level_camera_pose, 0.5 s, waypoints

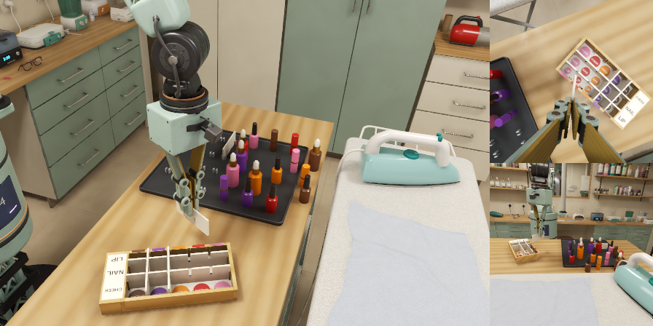R -96 591 667, 1 100 -4, -73 -3 -69, 3. Camera 729, 2 58 81, 100 -4 0
R476648417501600496427497431003

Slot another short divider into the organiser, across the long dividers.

R478652395501600493401500483000
